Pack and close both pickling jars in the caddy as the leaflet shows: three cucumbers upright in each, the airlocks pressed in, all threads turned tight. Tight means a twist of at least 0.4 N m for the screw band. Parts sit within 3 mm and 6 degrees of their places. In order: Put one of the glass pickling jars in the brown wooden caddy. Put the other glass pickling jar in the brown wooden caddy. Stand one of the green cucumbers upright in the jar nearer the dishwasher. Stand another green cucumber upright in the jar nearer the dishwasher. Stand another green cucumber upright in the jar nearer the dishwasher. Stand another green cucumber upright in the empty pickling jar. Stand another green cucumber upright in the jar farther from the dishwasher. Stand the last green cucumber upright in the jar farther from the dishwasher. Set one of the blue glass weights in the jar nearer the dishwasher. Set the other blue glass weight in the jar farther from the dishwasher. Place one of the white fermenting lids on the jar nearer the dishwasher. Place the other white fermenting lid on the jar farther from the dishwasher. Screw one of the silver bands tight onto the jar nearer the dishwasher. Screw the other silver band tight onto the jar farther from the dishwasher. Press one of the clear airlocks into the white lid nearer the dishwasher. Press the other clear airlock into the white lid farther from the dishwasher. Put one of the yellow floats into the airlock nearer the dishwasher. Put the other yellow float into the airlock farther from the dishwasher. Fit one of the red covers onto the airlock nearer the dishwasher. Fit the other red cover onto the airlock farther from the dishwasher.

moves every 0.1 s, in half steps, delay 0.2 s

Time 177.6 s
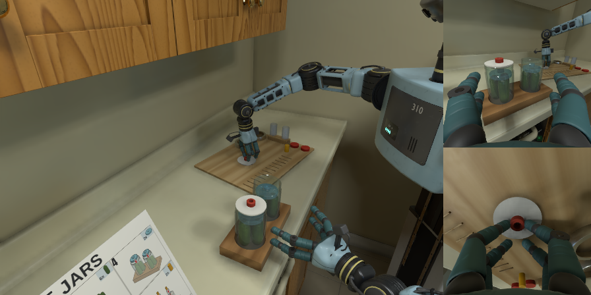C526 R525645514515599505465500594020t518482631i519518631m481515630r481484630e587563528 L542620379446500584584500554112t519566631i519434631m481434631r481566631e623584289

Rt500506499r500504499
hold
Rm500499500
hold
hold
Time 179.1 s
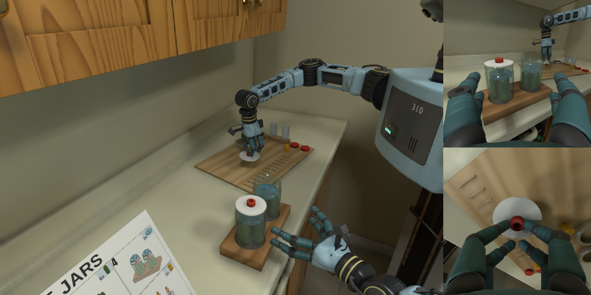C526 R527627492514599506462500592019t518483631i519518631m481510629r481490629e585558527 L542620379446500584584500554112t519566631i519434631m481434631r481566631e623584289

R516438370499492498500e448472452
R516440370499492498500
R515442368500492500500
R515444368498492501500
R515448368498492501500
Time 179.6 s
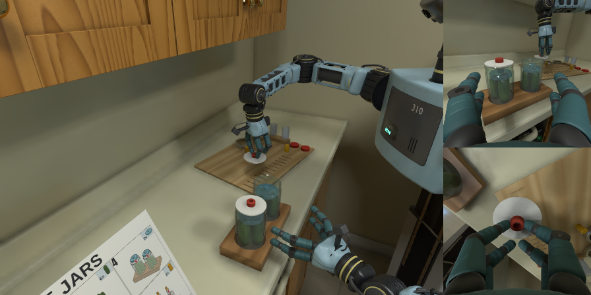C526 R530613463514599507456499590019t518483631i519518631m481510629r481490629e575553517 L542620379446500584584500554112t519566631i519434631m481434631r481566631e623584289

R515450368497492499500
R516456366499492498500
R515462368497492499500
R516478381
R513494400498496501500
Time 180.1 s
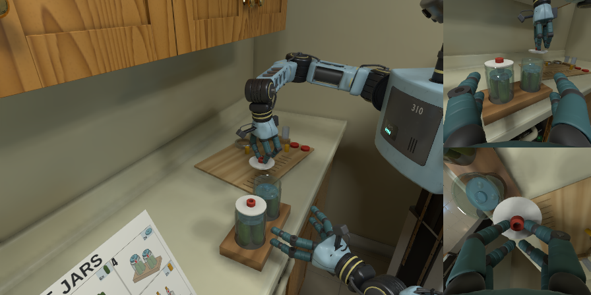C526 R533604436514599508451500587019t518483631i519518631m481510629r481490629e564549500 L542620379446500584584500554112t519566631i519434631m481434631r481566631e623584289

R511516433e479502444
R506530463e489504468
R504526488e495506487
R502516499
hold
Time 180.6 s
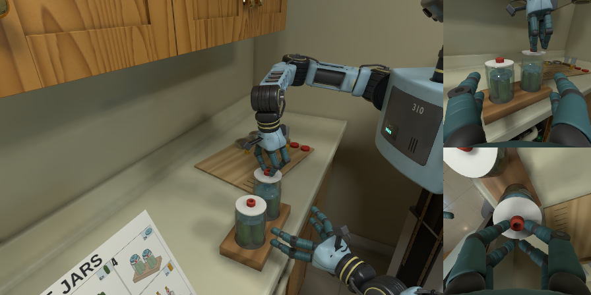C526 R534607424514599508450500587019t518483631i519518631m481510629r481490629e559549489 L542620379446500584584500554112t519566631i519434631m481434631r481566631e623584289

hold
hold
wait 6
R504500505
hold
hold
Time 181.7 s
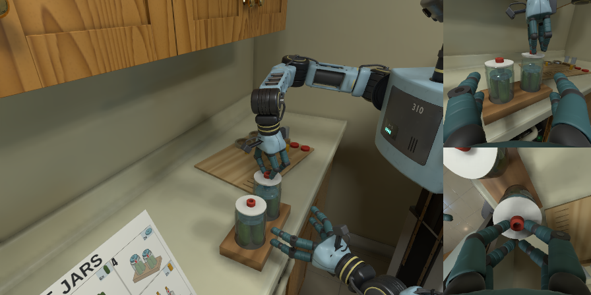C526 R534608425514599508450500587019t518483631i519518631m481510629r481490629e559549490 L542620379446500584584500554112t519566631i519434631m481434631r481566631e623584289

hold
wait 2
R501502502
R500506500503498501500
R500510500
R500512500
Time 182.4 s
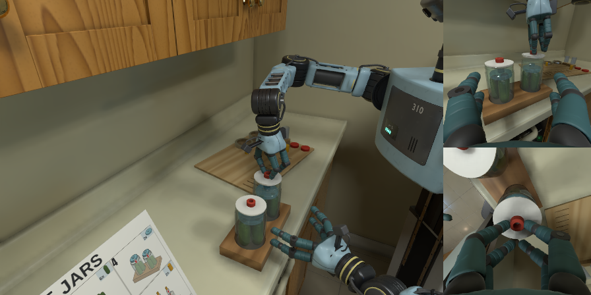C526 R534609425514599508450500586019t518483631i519518631m481510629r481490629e559549490 L542620379446500584584500554112t519566631i519434631m481434631r481566631e623584289

R501512502
R501512502
R503510503
R503510503
R503510503
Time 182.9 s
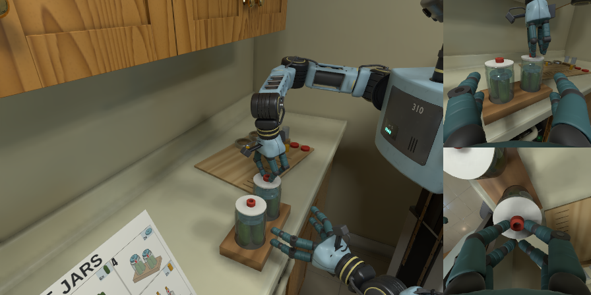C526 R534611425513599509449499586019t518483631i519518631m481510629r481490629e559550489 L542620379446500584584500554112t519566631i519434631m481434631r481566631e623584289

hold
R501506502
hold
R501500502
hold
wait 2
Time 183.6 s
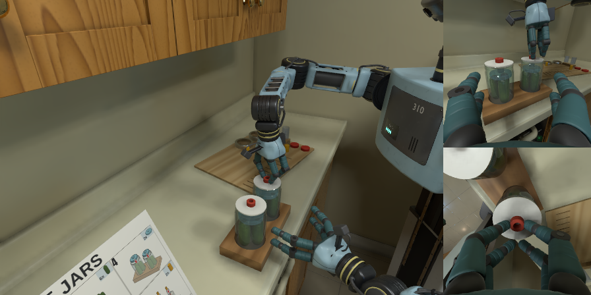C526 R534612425513599509449499586019t518483631i519518631m481510629r481490629e559551489 L542620379446500584584500554112t519566631i519434631m481434631r481566631e623584289

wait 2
Rt500504499i500493498
Rt500502499i500497499
Rt500499500i500501500m500501500r500499500
Rt500497500i500503500m500503500r500497500
Rt500495500i500505500m500505500r500495500
Rt500494500i500505500m500509501r500491501
Rt500494500i500505500m500509502r500491502
Ri500504500m500508502r500493502
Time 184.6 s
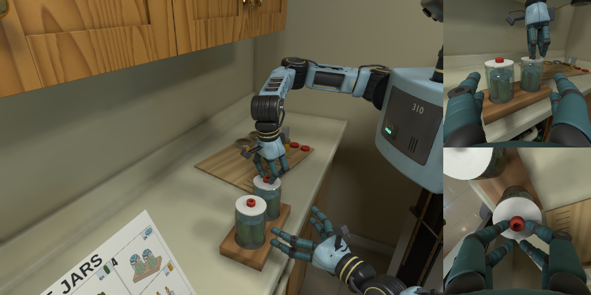C526 R533612425513599509449499586026t518479631i519521631m481513629r481486629e559551489 L542620379446500584584500554112t519566631i519434631m481434631r481566631e623584289

Rr500495501
Ri500501500r500497501
Ri500498500m500501500r500499500
Rt500503500i500494499m500495499r500505499
Rm500496499r500505499
hold
